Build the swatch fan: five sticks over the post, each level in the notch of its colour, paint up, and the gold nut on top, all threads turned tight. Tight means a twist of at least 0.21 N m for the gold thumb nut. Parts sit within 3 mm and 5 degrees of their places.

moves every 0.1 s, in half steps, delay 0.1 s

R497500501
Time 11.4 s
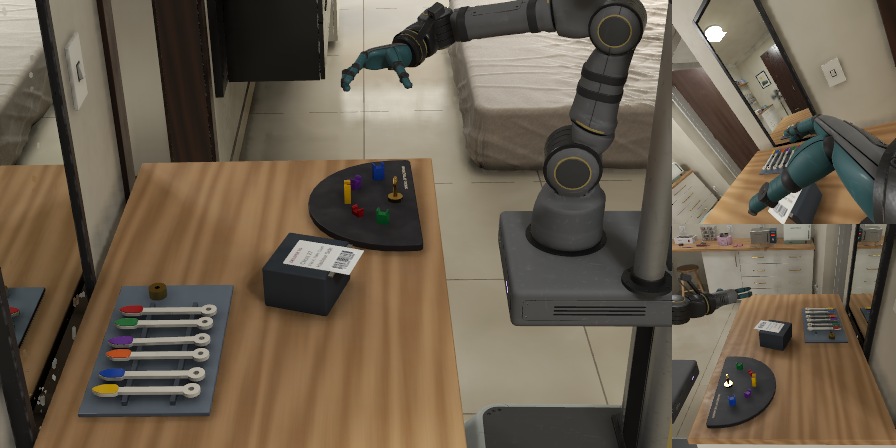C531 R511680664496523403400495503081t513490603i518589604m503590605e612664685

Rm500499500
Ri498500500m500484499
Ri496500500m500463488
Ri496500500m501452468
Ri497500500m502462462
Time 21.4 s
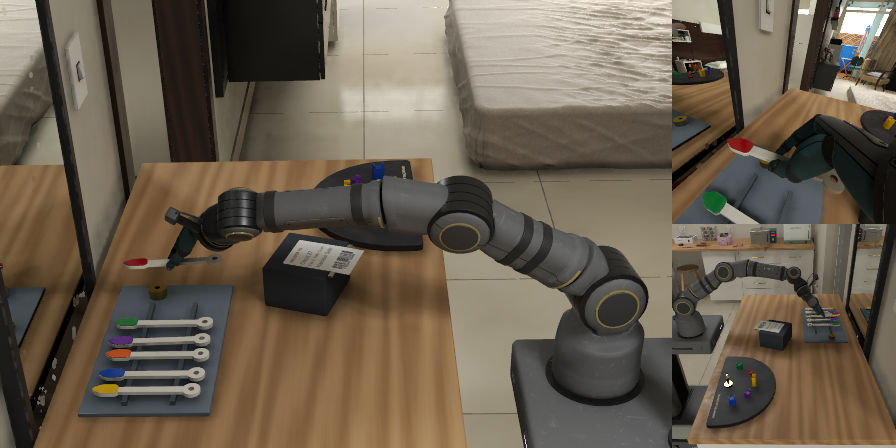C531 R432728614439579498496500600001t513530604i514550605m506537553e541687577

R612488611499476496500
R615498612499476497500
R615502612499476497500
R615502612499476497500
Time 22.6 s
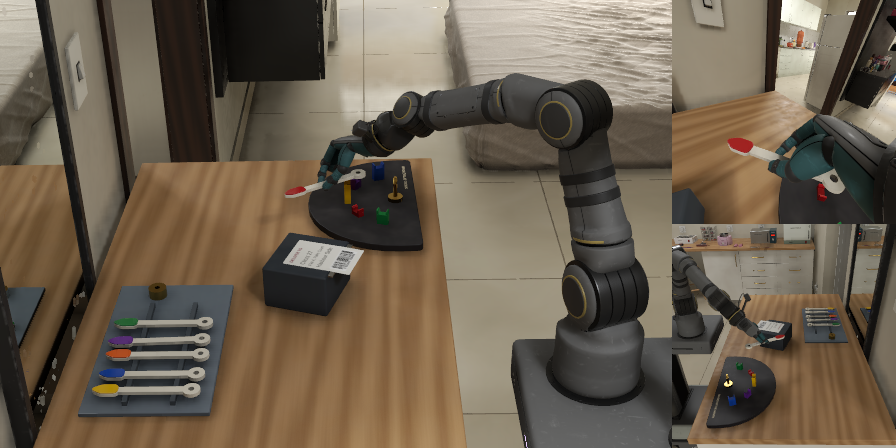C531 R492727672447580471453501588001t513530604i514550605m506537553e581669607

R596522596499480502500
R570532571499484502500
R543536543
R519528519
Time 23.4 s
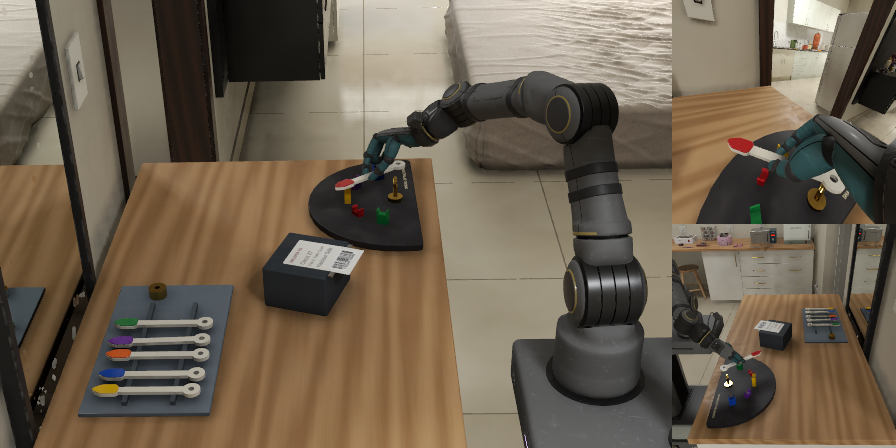C531 R507734686449578465443500582001t514530604i514550605m506538553e585674618

hold
hold
R498500499
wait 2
R496508501500498500500
R493516502500496500500
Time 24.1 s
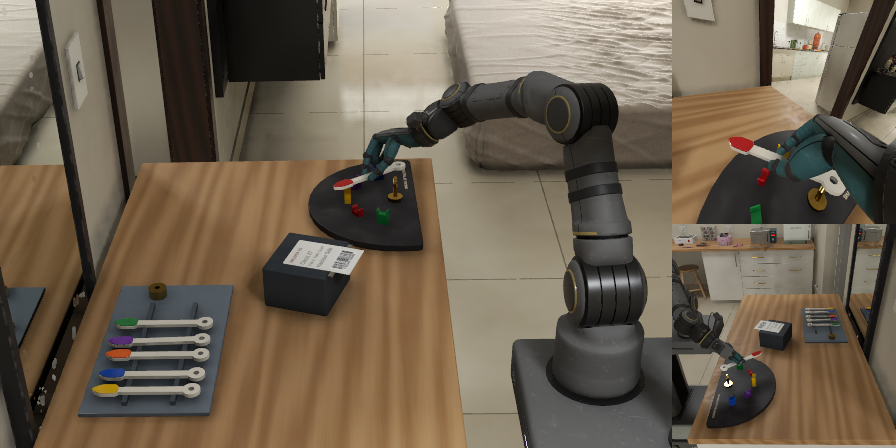C531 R507734686449579465443500582001t514530604i514550605m506538553e585675618

R492524504500494500500
R492526504502494501500
R495522503
R497520503
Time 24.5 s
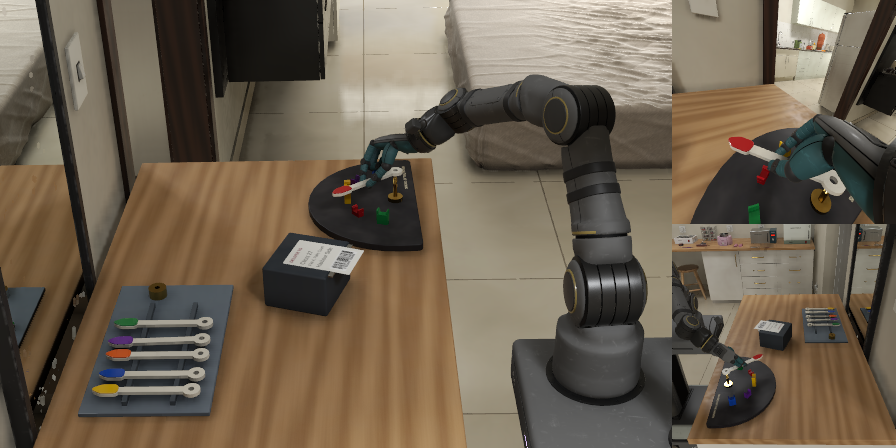C531 R506739687450579463440500580001t514530604i514550605m506538553e585677621

R499516502
R500514500
R498510499
R498504499
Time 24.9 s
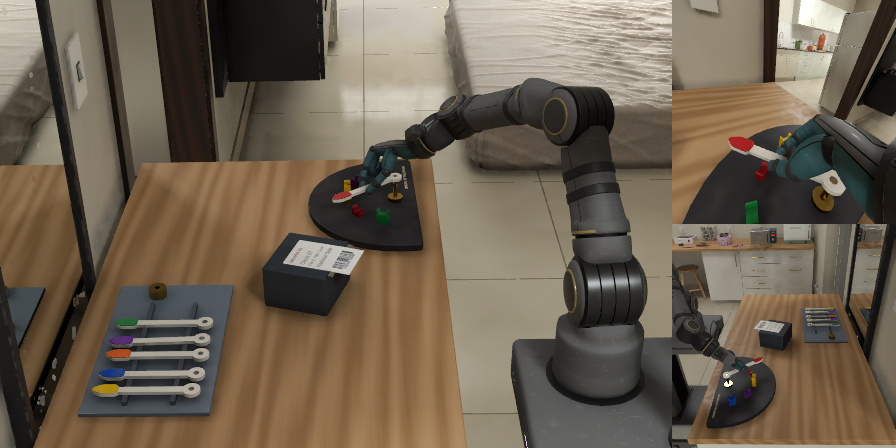C531 R506741687450579463440500580001t514530604i514550605m506538553e585678622

hold
hold
R501508498500498500500
R503516499
R502526501
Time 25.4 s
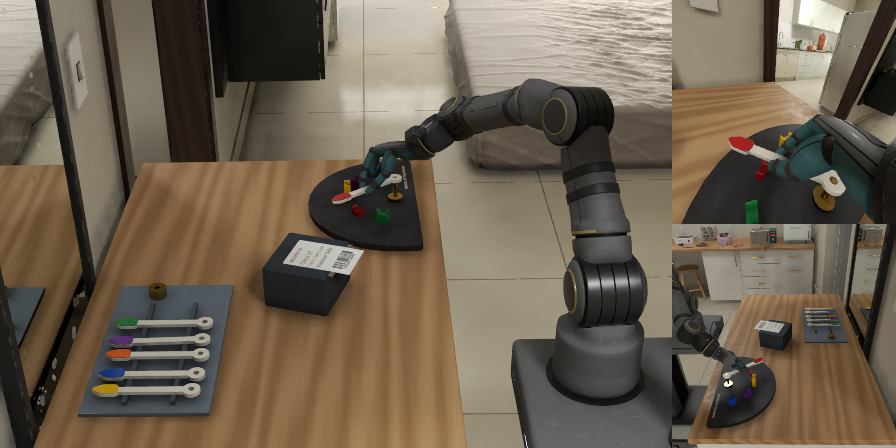C531 R506742687450579463440500580001t514530604i514550605m506538553e585678623

R500528500
R500530500
R500526500
R500522500
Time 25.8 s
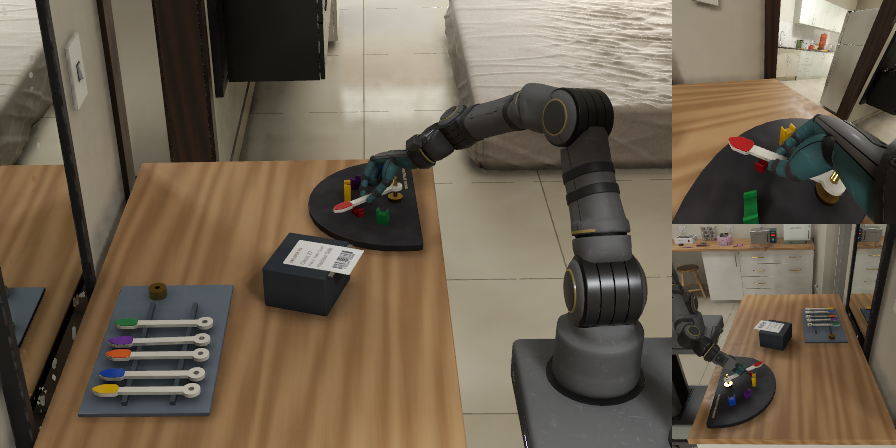C531 R507747687450579463440500580001t514530604i514550605m506538553e585680624

R498518499
hold
hold
hold
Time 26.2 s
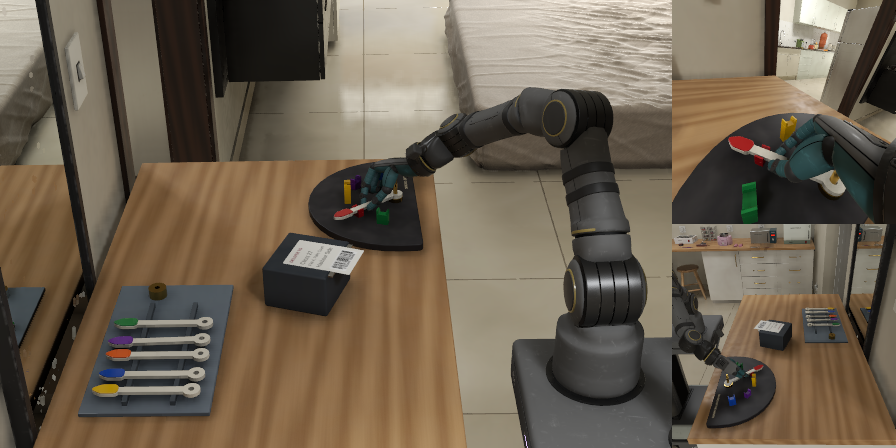C531 R506750687450579463440500580001t514530604i514550605m506538553e585681625

Rt501508498i501492498
R500498500t500503499i500497499
R500496500t500499500i500501500
R498492499t500499500i500501500
R498478499t500498500i500502500
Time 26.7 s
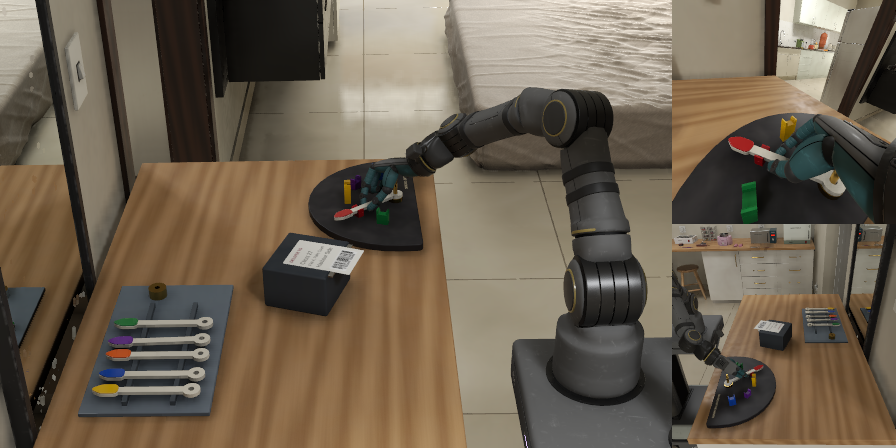C531 R506749687450579463440500580004t514529605i513551605m506538552e585680625

R498458499t500498500i500502500
R495428494t500496500i500503500
R488406486500502500500t500496500m500500502
R467402460501506498500m500499505
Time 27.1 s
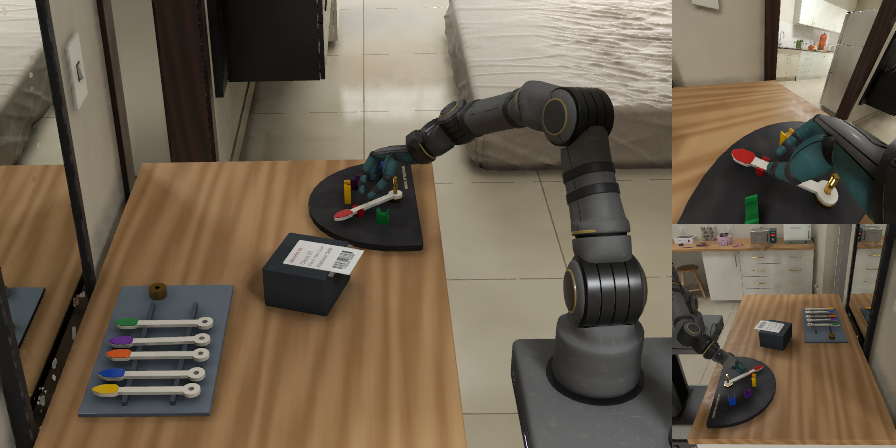C531 R505736685450579463440500580009t514525605i513554605m506538553e585677621

R444418432501512498500t499498500i499501500m500498506
R422448404501516496500m500499506
R410472387501518496500m500499504
R406490380501520496500
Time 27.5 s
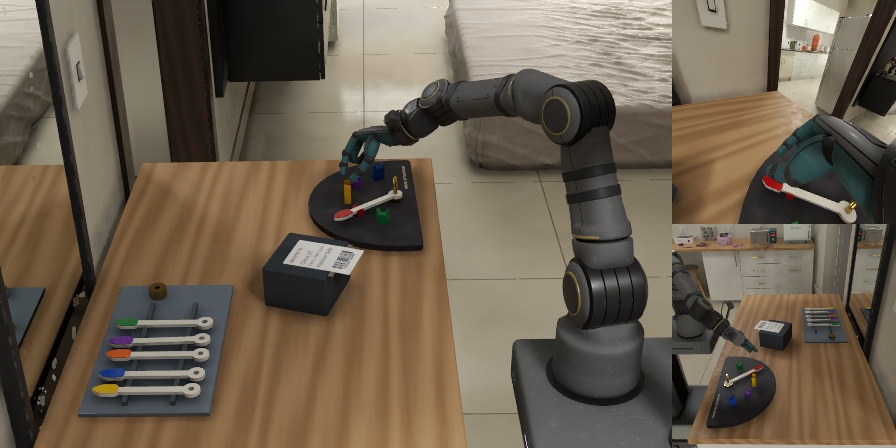C531 R494727672449580468447500585009t513524605i513555605m506536559e581669608

R404496379501522498500m500500502
R402500379501522498500
R402500379501522498500
R402500379500522500500m499501501
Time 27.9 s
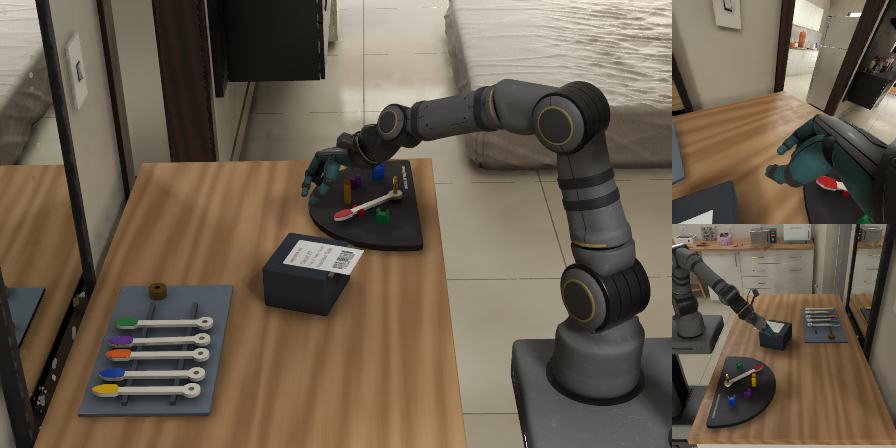C531 R475727648446581476460501592010t513524605i513555605m506536561e575667596

R402498379500522500500
R402498379500520500500
R401498376502522501500m500500501
R401500376501522503500
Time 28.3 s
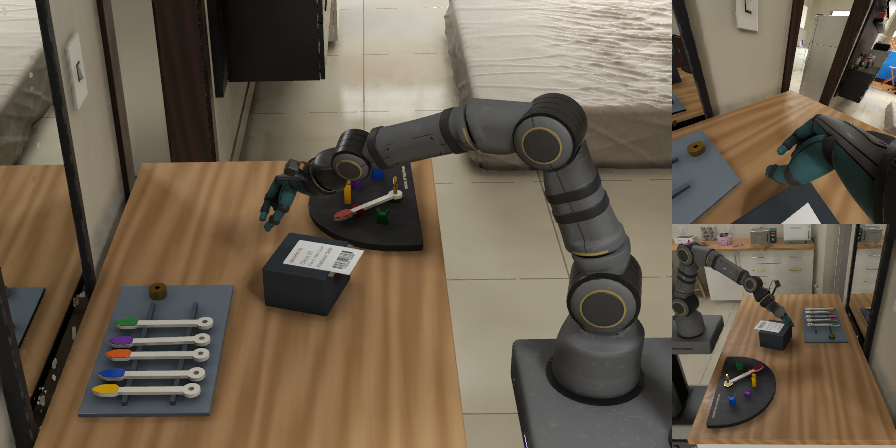C531 R457727628444581484472500596010t513524605i513555605m505537562e566669586

R402500374501522503500
R401500376499522502500
R403500377499522502500
R404506379499522504500
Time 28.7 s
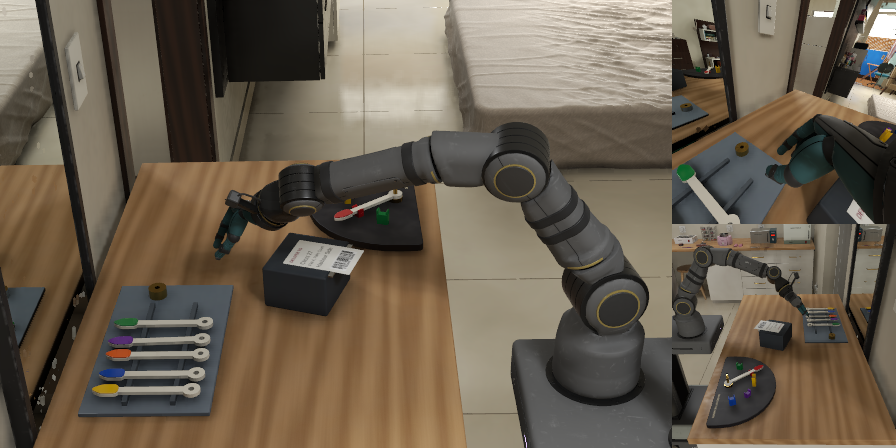C531 R442727609442581491484500599010t513524605i513555605m505537562e552677576

R407514382499520504500
R418534396499518504500
R429552412499514504500
R455560444501510504500
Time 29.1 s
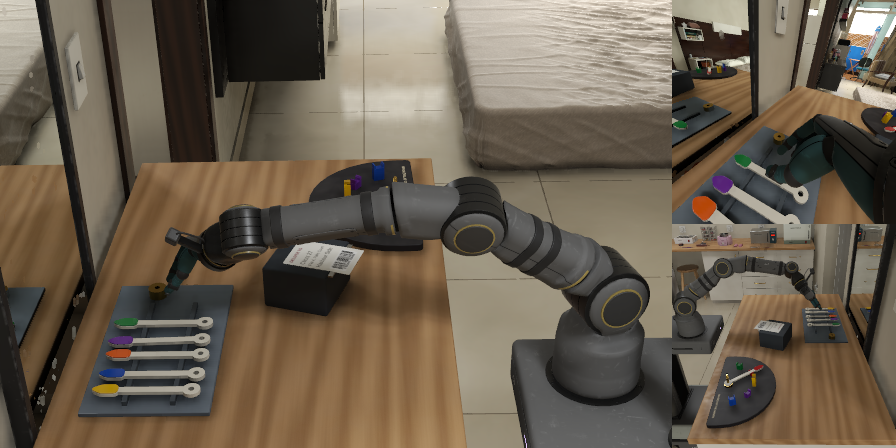C531 R427732590440580497496500600010t513524605i513555605m505537562e537695569

R476554471
R492534491
hold
hold
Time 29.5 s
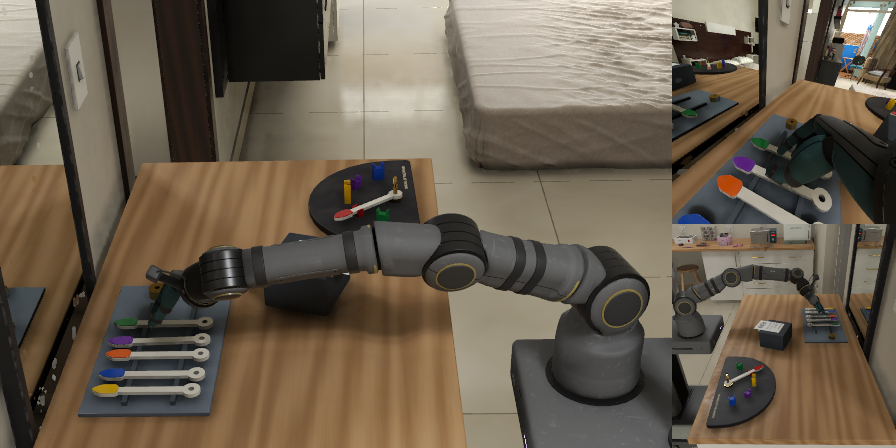C531 R424740586439579499498500600010t513524605i513555605m505537562e533702567

hold
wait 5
R501514503
R501532503
R501544503498500499500
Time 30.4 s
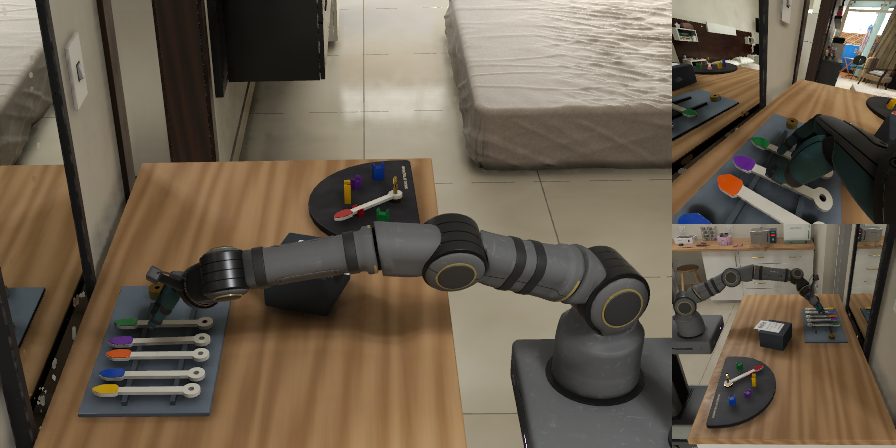C531 R424741586438579499498500600010t513524605i513555605m505537562e533702566

R501546503
R501540503
R501532503
R501520503
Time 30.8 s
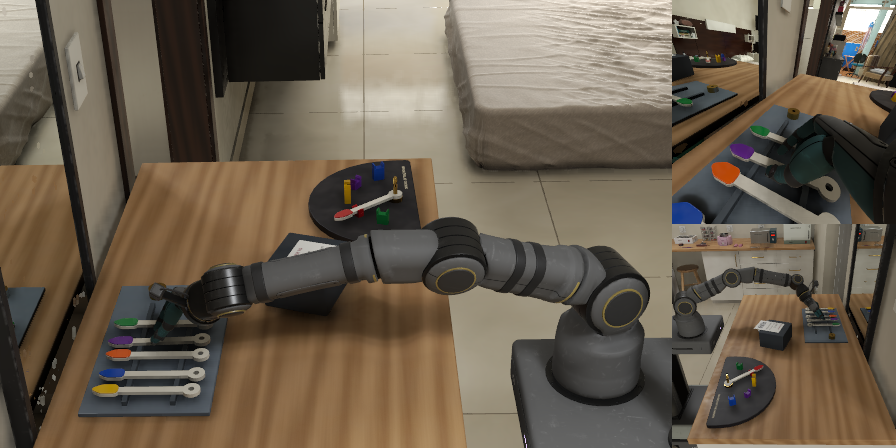C531 R424749586439579498498500600010t513524605i513555605m505537562e533704566

hold
hold
Rt500504500i500497500
Rt500506500i501495500
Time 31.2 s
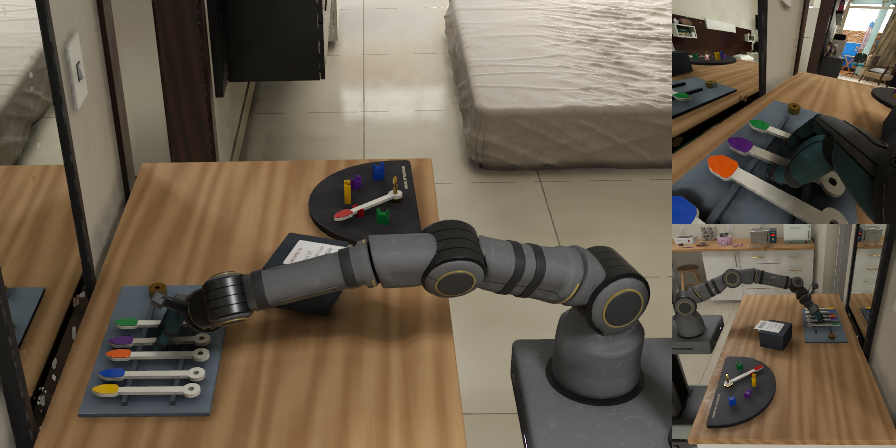C531 R424751586439579498498500600009t513524605i513555605m505537562e533704566

Ri501494500
Rt500506500i501494500
Rt500505500i500494500
Rt500504499i500496499
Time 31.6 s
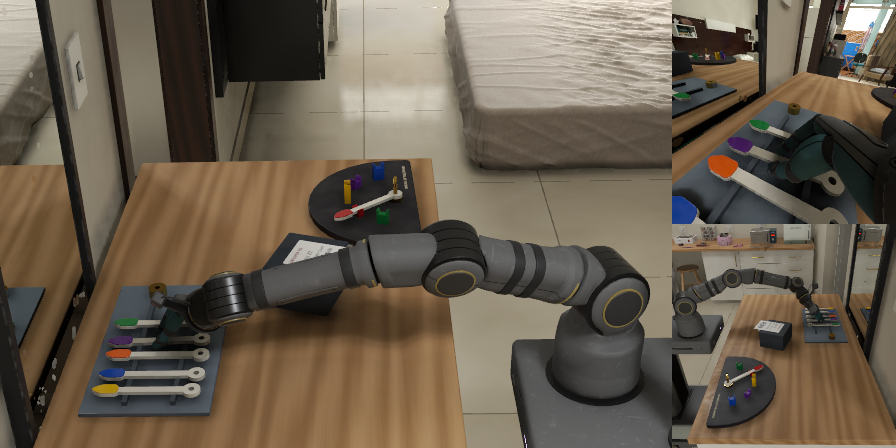C531 R424750586439579498498500600002t513529605i513550606m505537563e533704566

Rt501508497i501492497m500500498
Rt501511495i502489495m500500497
hold
R499492502t501513496i502488496m500500497
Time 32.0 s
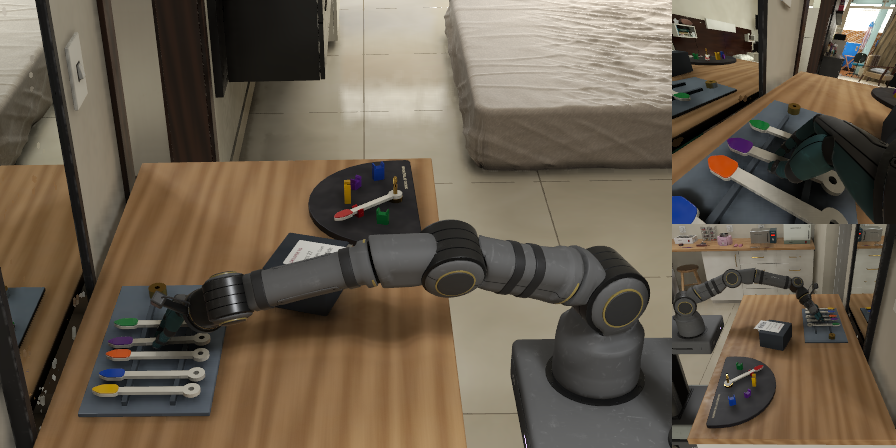C531 R424751586439579498498500600001t513529604i513549605m505537560e533704566

R499486502m500500497
R499476502
R500474500
R502476501m500500497
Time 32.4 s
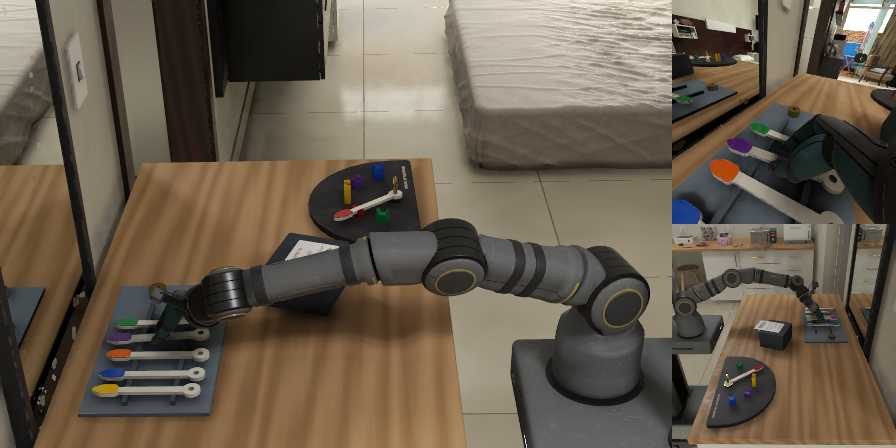C531 R424747586439579498498500600001t513530605i513549606m505537558e533703566

R502482501
R499488502
R499494502m500500498
hold
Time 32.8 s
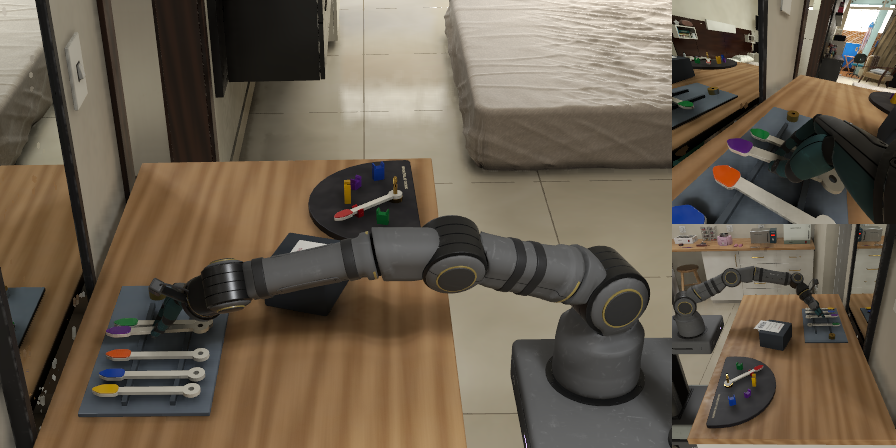C531 R424745586439579498498500600001t513530605i513549606m505537555e533703566

hold
Rt501512496m500501498
R499494502
R499476502
R503452503
R512422516500502500500
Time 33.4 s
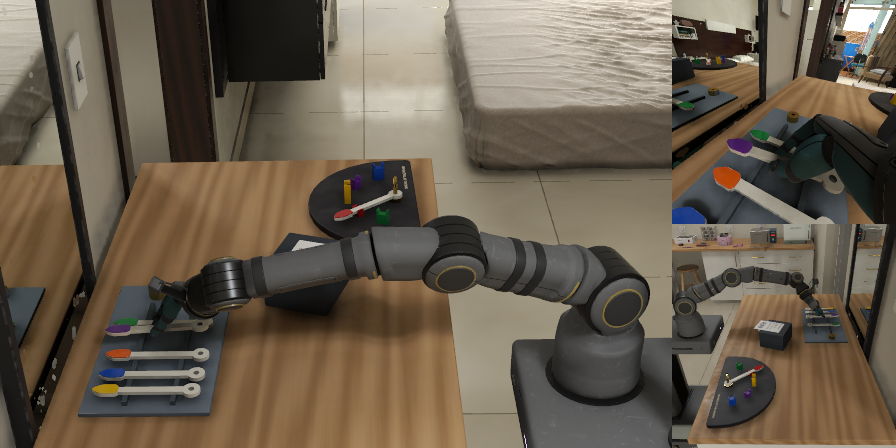C531 R424742586439579499498500600001t513530605i513549606m505538552e533702567

R523408534500504500500
R545420569501510498500e534430525
R567448599499516496500
R583474623499520496500
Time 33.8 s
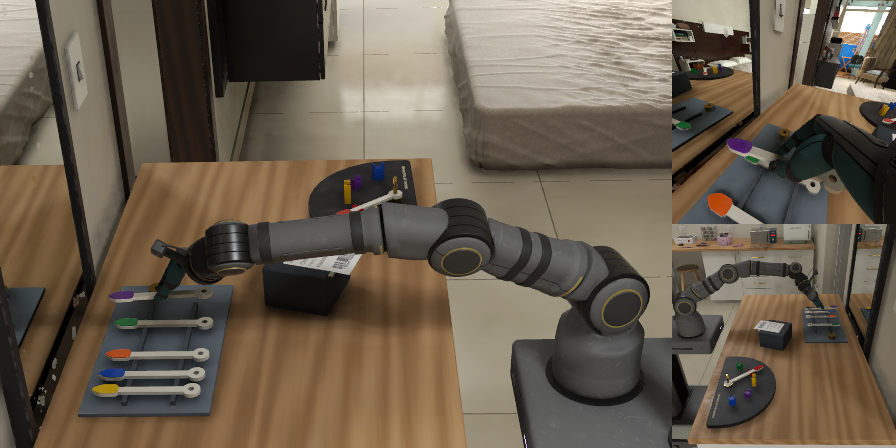C531 R430728596439579502503500600001t513530605i513549606m505538552e539691570

R588490631499522496500
R591498636499522497500
R591500636501522498500
R592500634501522498500
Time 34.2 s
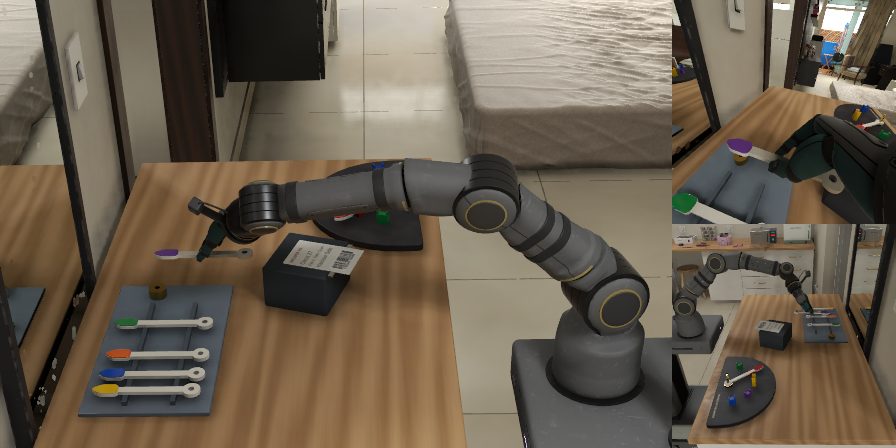C531 R444727617441580508514501599001t513530605i513549606m505538552e548679575

R592500634501522498500
R591500636501522498500
R591500636501524498500
R590500634501524498500
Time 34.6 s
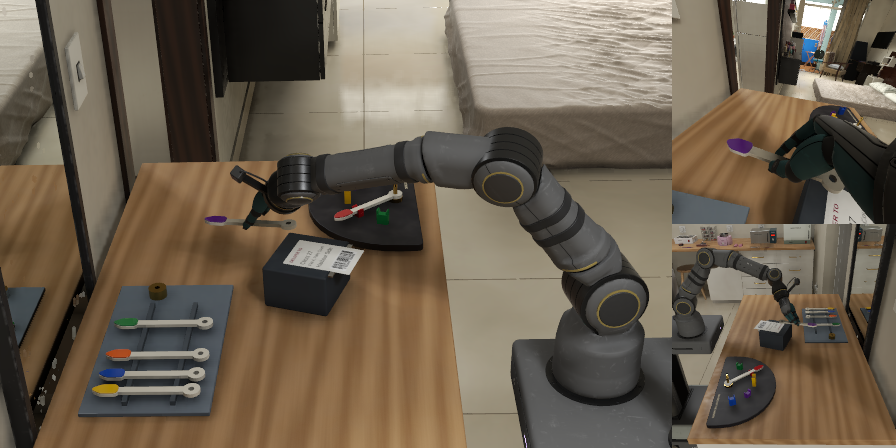C531 R461727641443581516527500596001t513530605i513549606m505538552e555674581

R590500634500522500500
R592498634500522500500
R591498636500522500500
R590500634502522501500
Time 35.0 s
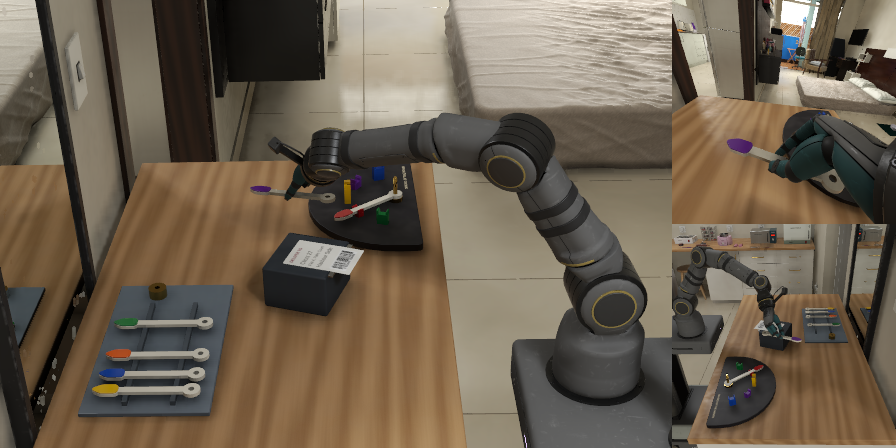C531 R478727665446581523540500592001t513530605i513549606m505538552e557673587

R590500634501522503500
R588504631501522503500
R587508629501522503500
R578522617501520503500
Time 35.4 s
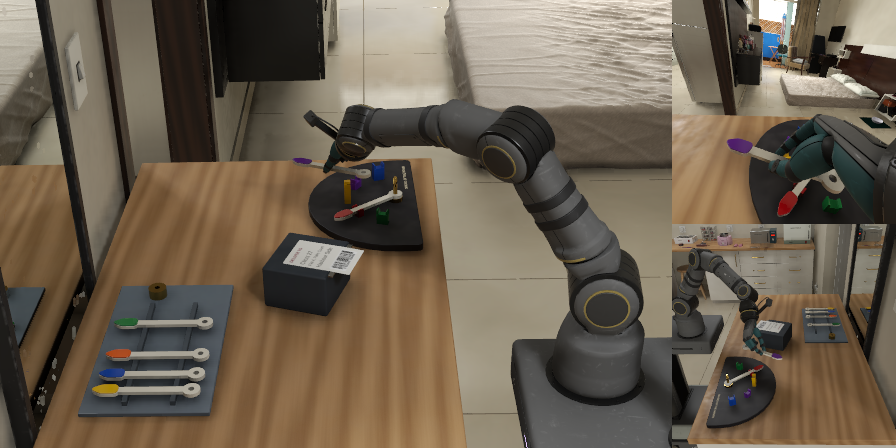C531 R494727689449580531552501585001t513530605i513549606m505538552e557675595

R566538601503516503500
R545550569
R526550538502506501500
R510534514
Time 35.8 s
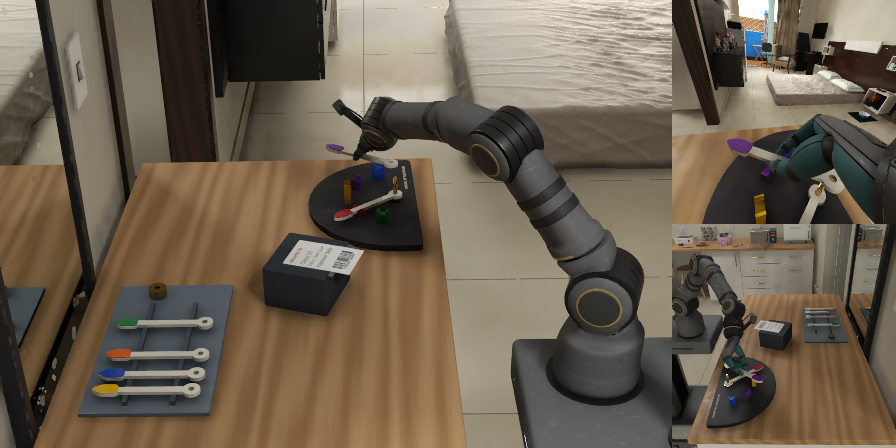C531 R505734705450579536559501580001t513530605i513549606m505538552e554679602

hold
hold
hold
hold
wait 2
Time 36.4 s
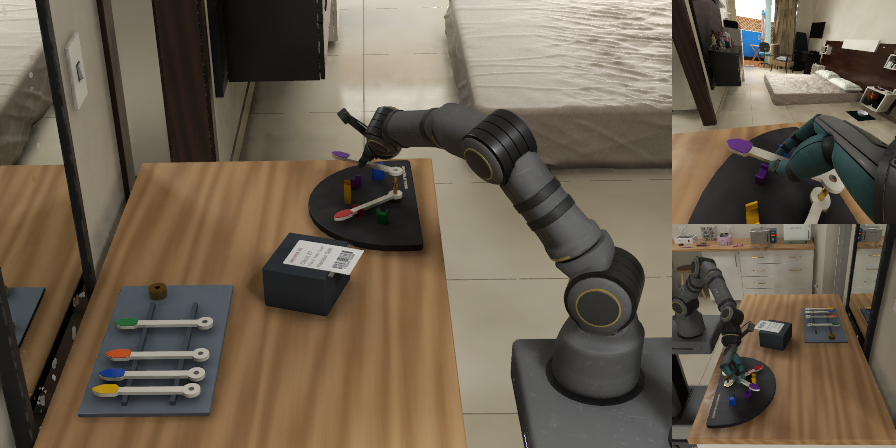C531 R506737706451579537560500580001t513530605i513549606m505538552e553680602

R499500497
hold
hold
R498500499
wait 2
R500504500504500499500
R500506500506500500500
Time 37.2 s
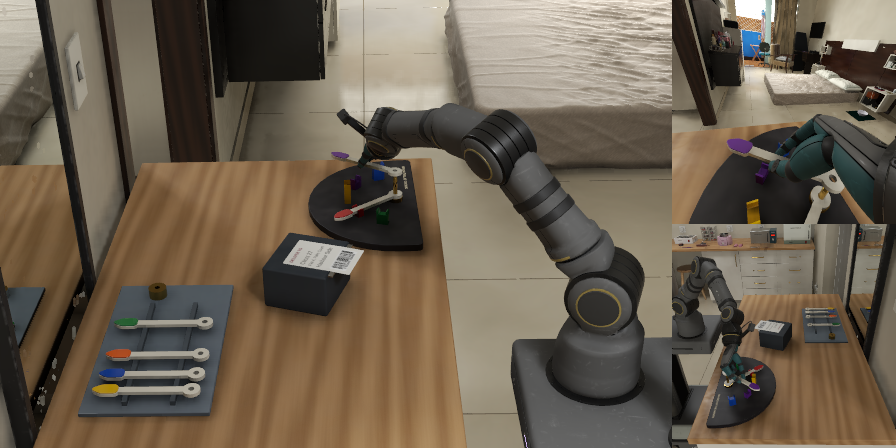C531 R506738706451579537560500580001t513530605i513549606m505538552e553680602

R500510500507500498500
R500512500504500499500
R498514499e497502501
R500514500
